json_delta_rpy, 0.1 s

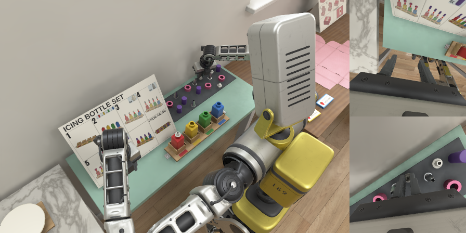R 570 -306 33, 28 -13 -95, -39 -92 0, 13. L 320 370 193, 1 0 -100, -5 -100 0, 57. Base. Camera -37 497 947, 43 -43 -79, -70 -71 0

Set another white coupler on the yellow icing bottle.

{"right": {"position": {"x": -1.6, "y": 1.4, "z": 9.2}, "grip": 0.00}}
